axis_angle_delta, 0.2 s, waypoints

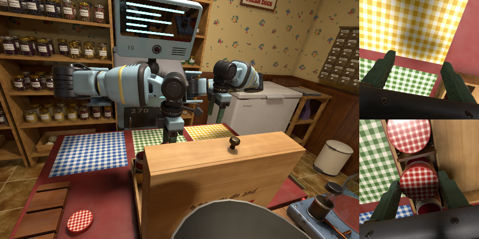R 520 -10 121, 0 0 -100, 100 0 0, 57. L 374 246 143, 0 -1 -100, 100 1 0, 70. Base. Camera 978 -168 468, -83 34 -45, 32 94 11

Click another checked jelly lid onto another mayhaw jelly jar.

right position: 0.0 0.0 -0.5; gripper: 4.7
left rotation: 0.00 0.98 0.21 0.2
base: 0.0 0.0 0.0
